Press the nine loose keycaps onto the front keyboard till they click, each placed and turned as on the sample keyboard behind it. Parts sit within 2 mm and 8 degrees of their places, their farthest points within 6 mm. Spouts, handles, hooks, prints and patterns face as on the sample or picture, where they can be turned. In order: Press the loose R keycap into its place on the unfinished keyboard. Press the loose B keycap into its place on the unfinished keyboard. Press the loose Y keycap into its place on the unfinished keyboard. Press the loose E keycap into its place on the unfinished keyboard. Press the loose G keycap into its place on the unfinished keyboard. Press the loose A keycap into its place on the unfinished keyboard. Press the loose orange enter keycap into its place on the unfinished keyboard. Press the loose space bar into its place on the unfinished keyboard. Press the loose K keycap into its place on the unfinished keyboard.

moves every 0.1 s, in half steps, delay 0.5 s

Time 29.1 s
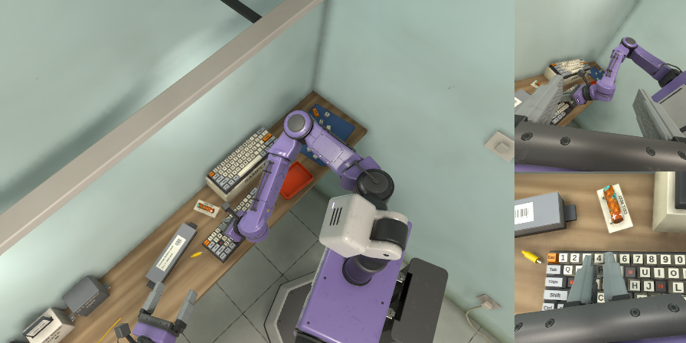C563 R463833366447578532552500585014e529756417 L445750298535514593587459473094e483747186

hold
hold
R500500500
hold
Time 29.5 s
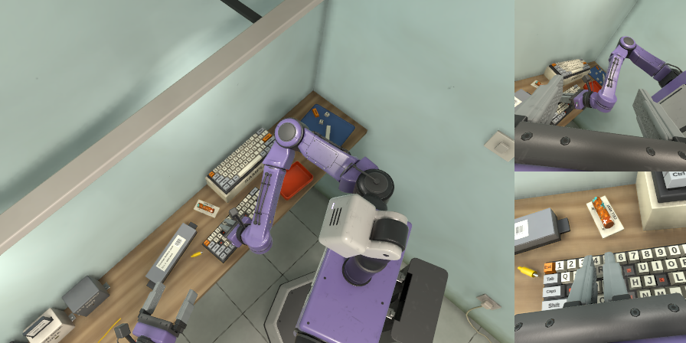C563 R464833366444568546564500577014e522756411 L445750298535514593587459473094e483747186

hold
R500504500
R500510500500502500500
R500512498
R500510498
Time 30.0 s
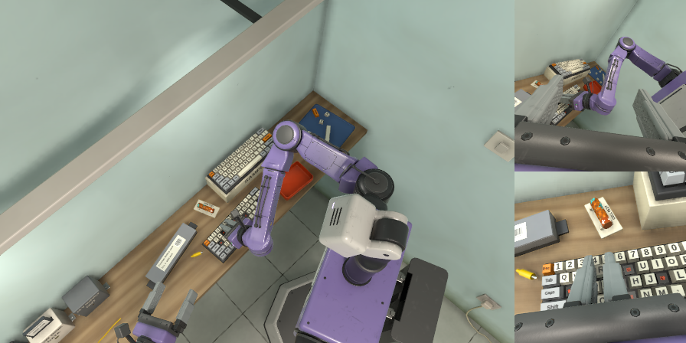C563 R464834366443567548565501576014e521757409 L445750298535514593587459473094e483747186

R500506500
hold
hold
hold
hold
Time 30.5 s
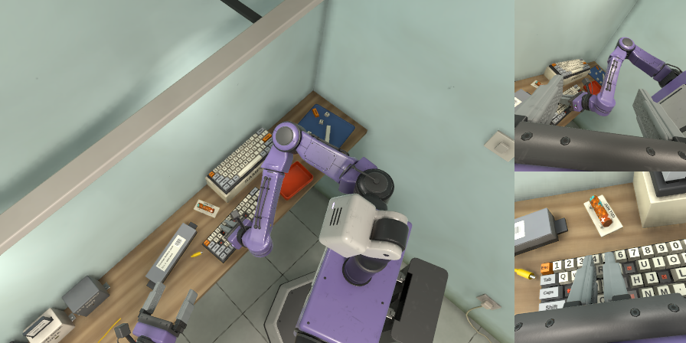C563 R464835366444567549566500576014e520758409 L445750298535514593587459473094e483747186

hold
R502500502
hold
hold
R500498500
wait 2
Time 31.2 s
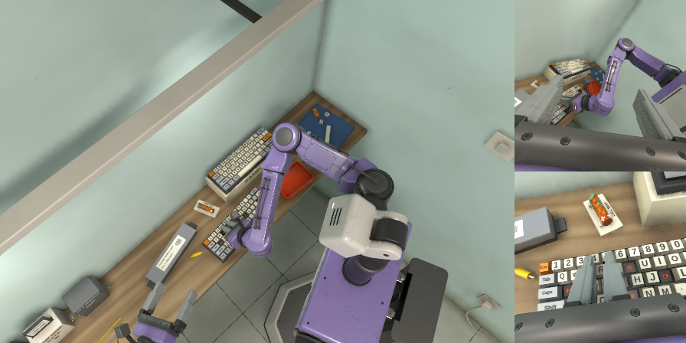C563 R464836366444567549566500575014e520758408 L445750298535514593587459473094e483747186

hold
hold
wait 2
R500500500500500500510
R500500500500500500506
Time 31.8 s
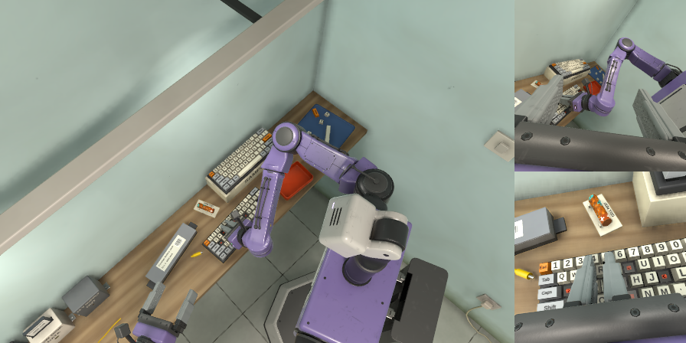C563 R464836366444567549566500575014e520758408 L445750298535514593587459473094e483747186

hold
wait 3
R500496500
R500494502500500500480
R498492502
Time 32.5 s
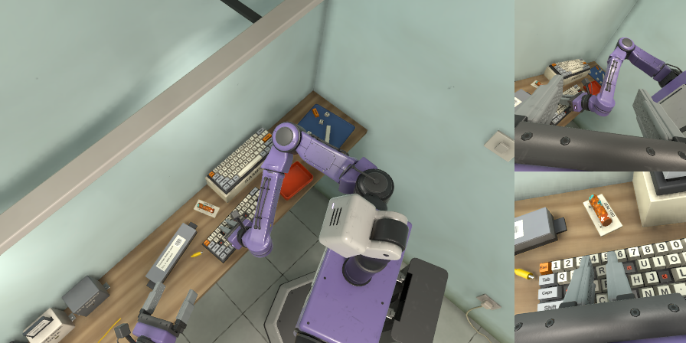C563 R464836366444567549566500575020e520758408 L445750298535514593587459473094e483747186

hold
R500498500
R500502500
R502510500
R502518502
R502524504
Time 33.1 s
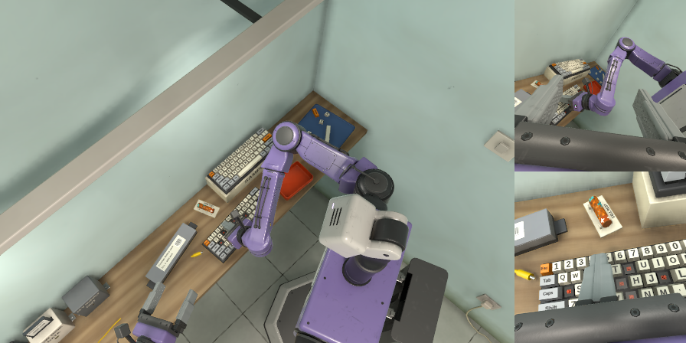C563 R464835366444567549566500575000e520758409 L445750298535514593587459473094e483747186

R502526506
R502530508500500498500
R504534508
R504538510
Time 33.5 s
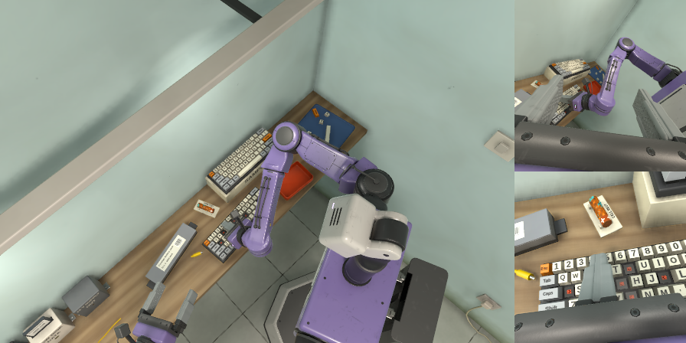C563 R464836366444567549566500575000e520758409 L445750298535514593587459473094e483747186

R504540510
hold
hold
hold
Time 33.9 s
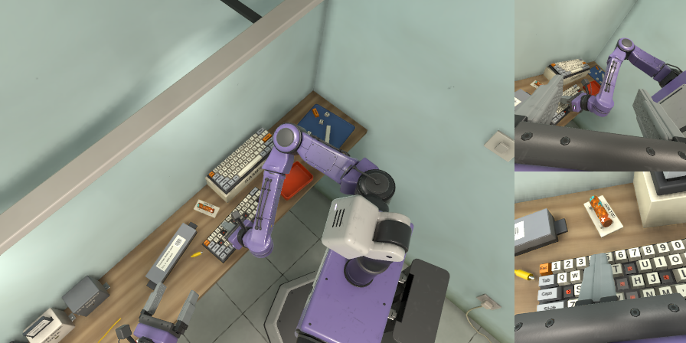C563 R464836366442565549565501576000e520759408 L446750297535514593587459473094e483747186

R502518506
R502492504496500490500
R501458518496496490500
R500424540496492494510
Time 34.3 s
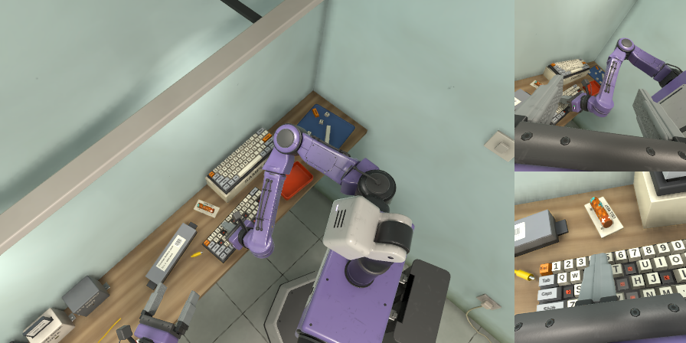C563 R464836366441564549565502576000e520759408 L446750297535514593587459473094e483747186

R509406568496486496508
R520410591498482498514
R525426611498478498500
R527442621498474498512
R533458627498472498500
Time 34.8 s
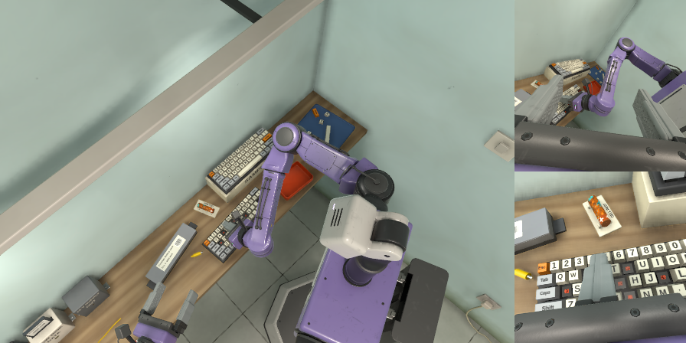C563 R464835367443566549565500576000e521757409 L444750298535514593587459473094e483747186

R541466628498472498507
R551476626498472498500
R557482623500470498507
R563492621500470500500
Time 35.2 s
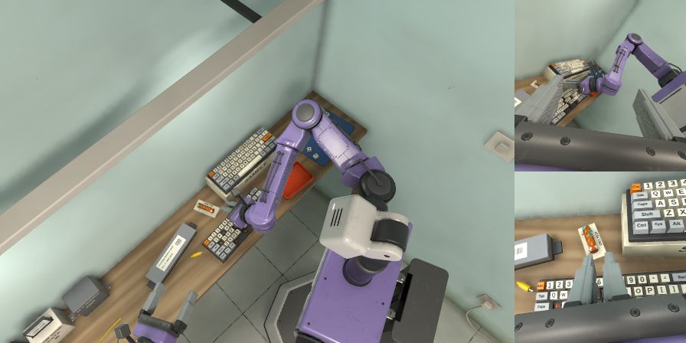C563 R466820381440568542558500582014e538748423 L445750297535514593587459473094e483747186

R567496619500470500500
R575500617500470500500e652536448
R581500614500470500500e629526443
R590500608500470500500e611518441
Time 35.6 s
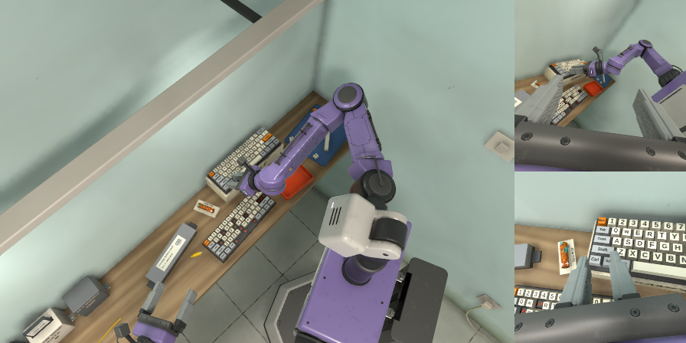C563 R472813402435570531543500590027e571746432 L445750298535514593587459473094e483747186

R592500606500470502500
R590498606500468502500
R586500608500468502500
R588508598500468504500
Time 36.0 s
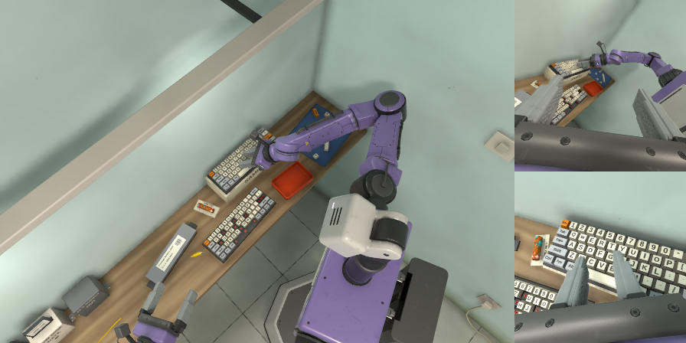C563 R483812422431570519527500596034e600752427 L445750298535514593587459473094e483747186

R592520586500470504500
R600546560500474504500
R598572538502478504500
R583596522502484502500
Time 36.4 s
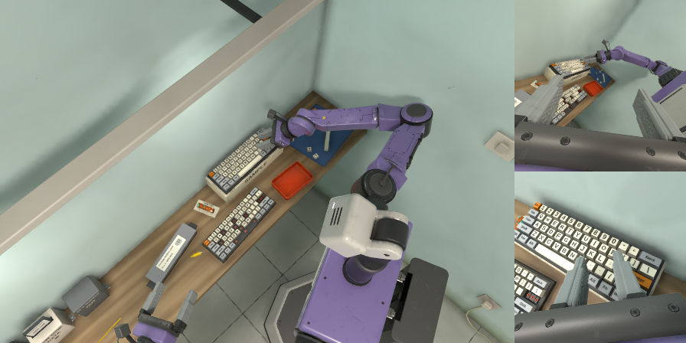C563 R498813440429570507510500600034e616755418 L445750298535514593587459473094e483747186

R560606513502490502500
R534594509500494500500
R516572505
R506540502
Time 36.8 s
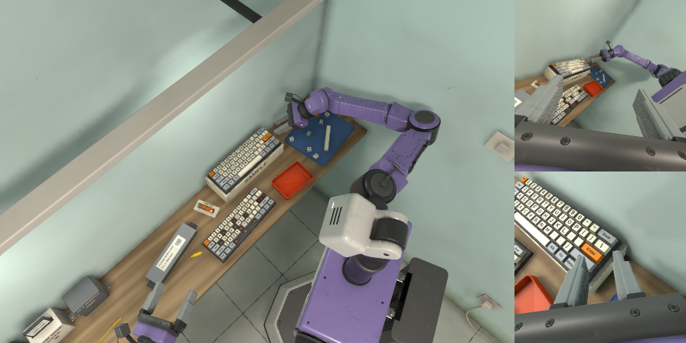C563 R513816456428569495493501600034e621758414 L445750298535514593587459473094e483747186

hold
hold
hold
R500500500
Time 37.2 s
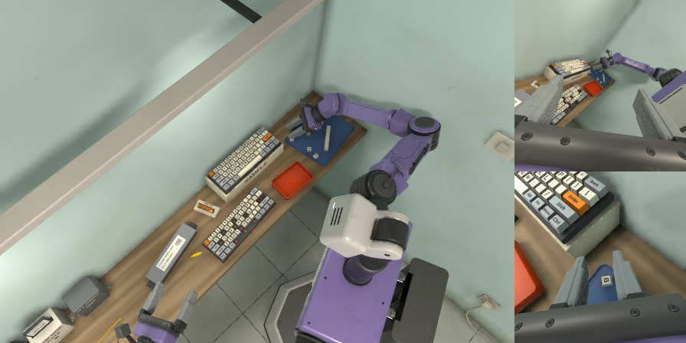C563 R525832459427568489486500599034e622763412 L445750298535514593587459473094e483747186

hold
R500506500500500500496
R500512500e494498506
R500518500500498500495e492498508
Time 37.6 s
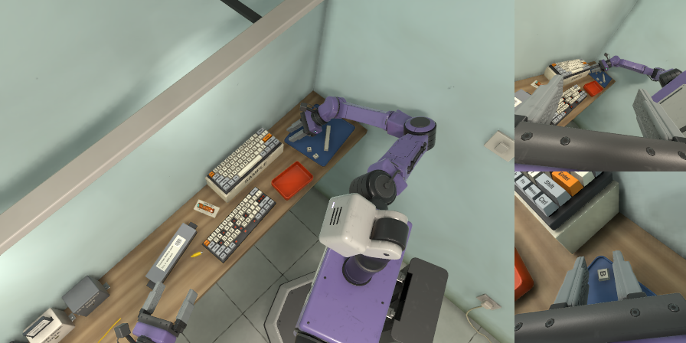C563 R526837459428568489485500599034e621764413 L445750298535514593587459473094e483747186

R500522500
R500520500
R500514500
hold
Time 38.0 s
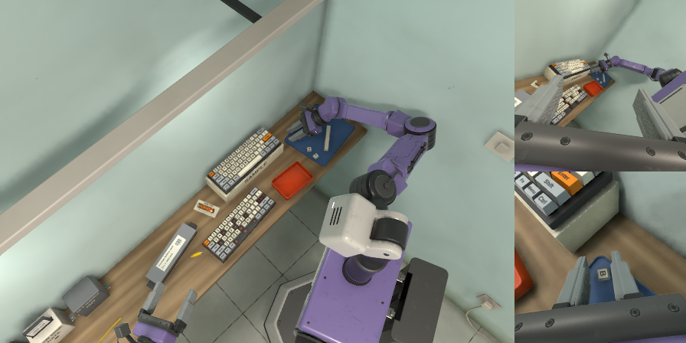C563 R526837459428568489485500599030e621764413 L445750298535514593587459473094e483747186

R500502500
hold
R500500500500500500496
hold
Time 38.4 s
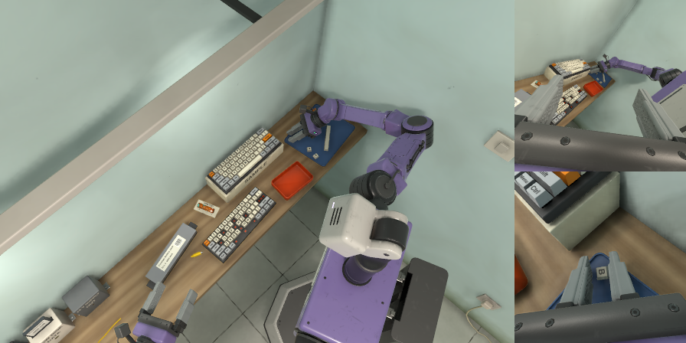C563 R526841459428568488484500599025e619764414 L445750298535514593587459473094e483747186

hold
hold
R500500500500500500490
hold
hold
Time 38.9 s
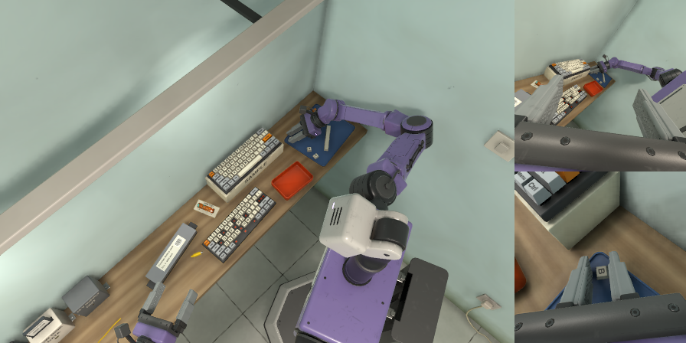C563 R526841459428568488484500599023e619764414 L445750298535514593587459473094e483747186

hold
R500492500
R500484500
R500462498
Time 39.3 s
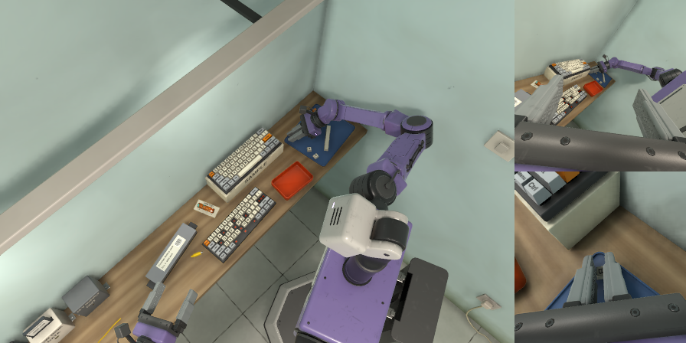C563 R526841459428568488484500599015e619764414 L445750298535514593587459473094e483747186

R498442494
R493414486500498500500
R487394475500494500500
R476388457500490498500
R467394439500486498500e519476487
R454422414500482498500e508476496
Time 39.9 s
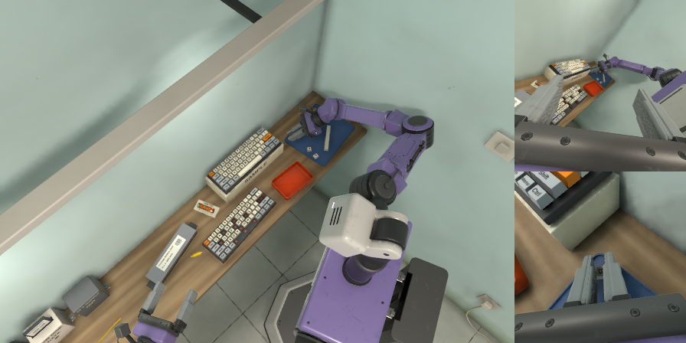C563 R526839459428568488484500599015e620764414 L445750298535514593587459473094e483747186

R446450398500478498500
R439478385500476498500
R437492379500474498500
R435498377500474498500
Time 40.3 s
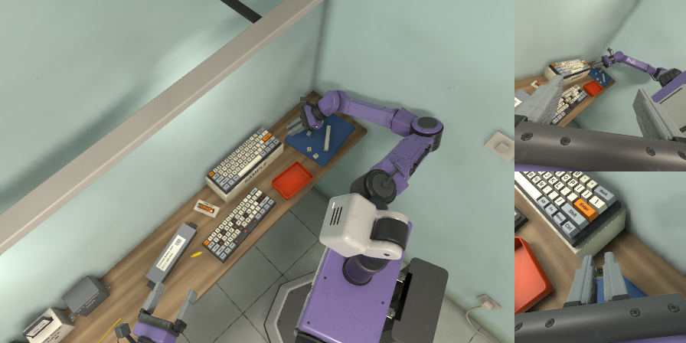C563 R524823456428568487482500598015e624760411 L445750298535514593587459473094e483747186

R437500377500474498500
R437498377500474500500
R437498377500474500500
R437500379500474500500
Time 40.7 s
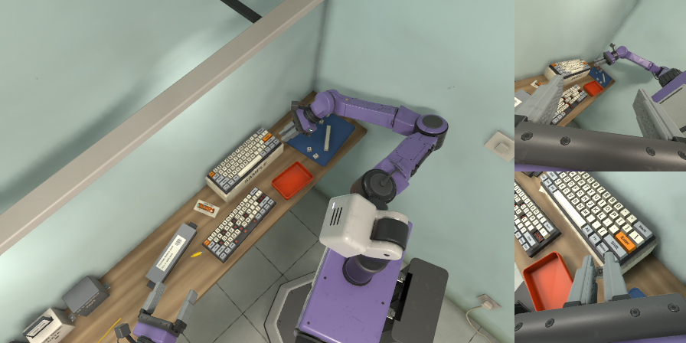C563 R516813440431570479471500596015e625757411 L445750298535514593587459473094e483747186

R437502379500474500500
R437506379500474502500
R439512379498474502500
R439520379498474502500
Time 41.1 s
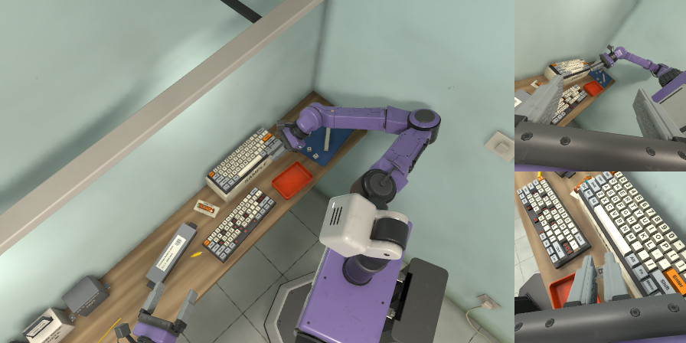C563 R505812420436571470457500590015e620756415 L445750298535514593587459473094e483747186

R441530381498474502500
R441542385498476502500e366486534 Le502500500
R445554392498478504500
R450566404498480504500
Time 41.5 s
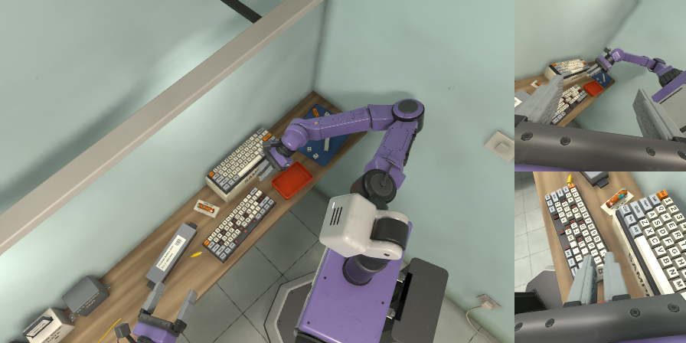C563 R494813399441571460444500583015e608754423 L445750298535514593587459473094e483747186

R459574420498484504500
R472568449498490502500
R485554473
R494534492500498500500
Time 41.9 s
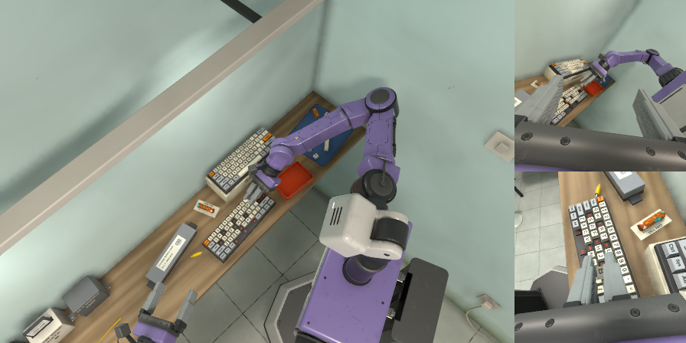C563 R484817379448570451432500573015e588749431 L445750298535514593587459473094e483747186

hold
hold
hold
hold
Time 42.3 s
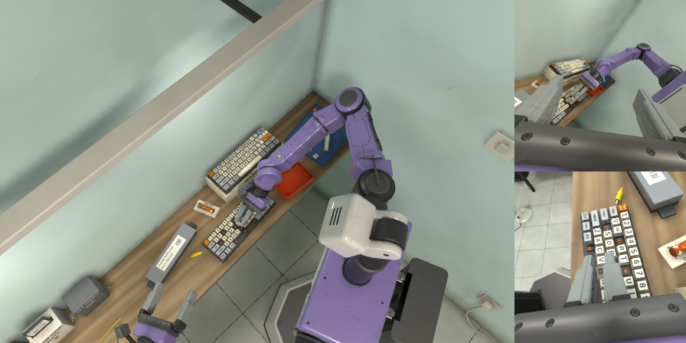C563 R477829365452568445425500566014e568752432 L445750298535514593587459473094e483747186

R498506500
R500512500
R500516500
R500514500
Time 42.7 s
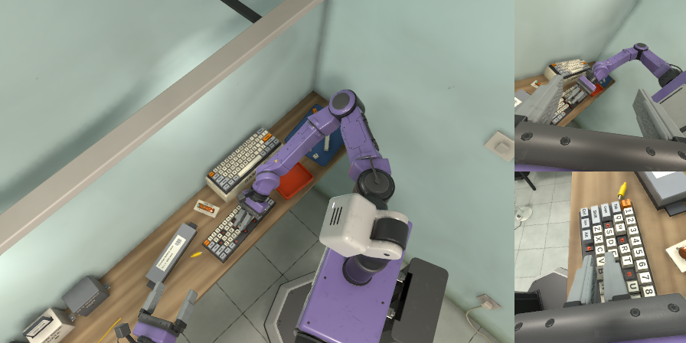C563 R476833363452568445424500565015e565753432 L445750298535514593587459473094e483746186

R500510500
R500506500
hold
hold
hold
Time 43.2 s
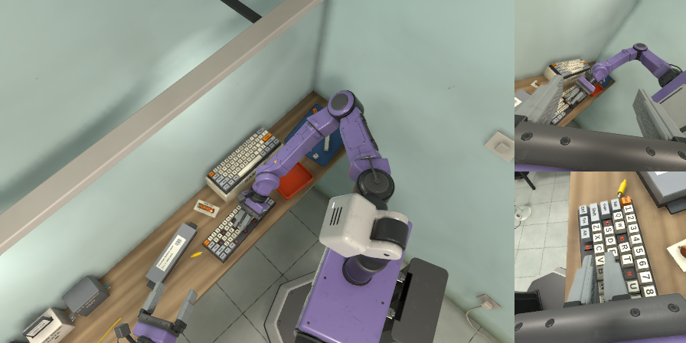C563 R476835363452568445424500565015e564754432 L445750298535514593587459473094e483746186

R500500500500500500510
R500500500500500500506
hold
hold
hold
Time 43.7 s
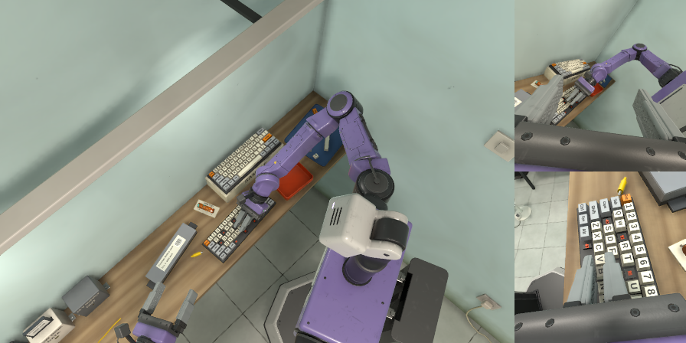C563 R476836363452568445424500565015e563755432 L445750298535514593587459473094e483746186

hold
R502496502
R502494502500500500480
R502494502
R502496500
hold
R500500500
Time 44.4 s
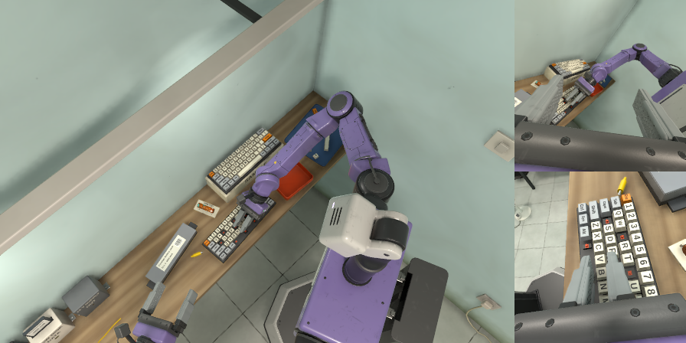C563 R476836363452568445424500565021e563755432 L445750298535514593587459473094e483746186

R500510500
R502518500
R502524500
R504528502
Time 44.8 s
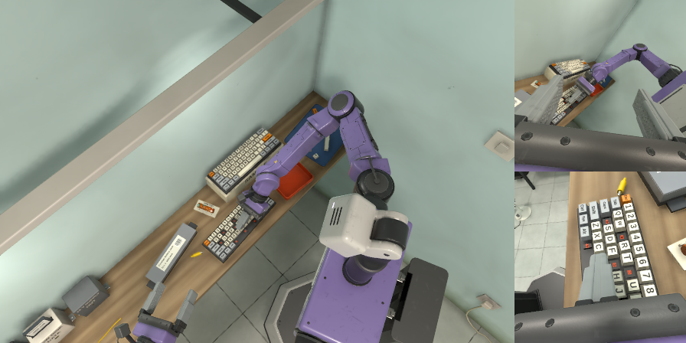C563 R477835364452568445424500565000e564754432 L445750298535514593587459473094e483746186

R504532504
R504536504
R504540504
R504542504
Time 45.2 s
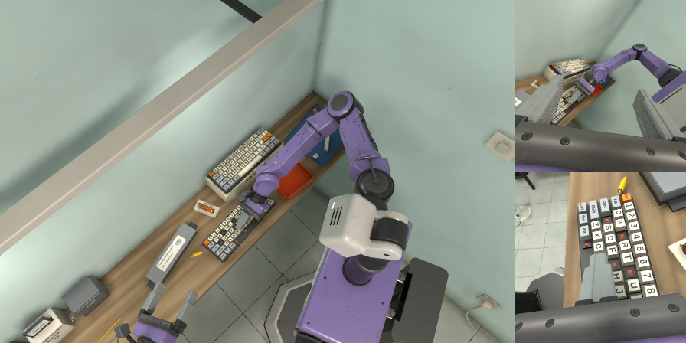C563 R476836363452568444424500565000e564755432 L445750298535514593587459473094e483746186

hold
hold
hold
R502518504
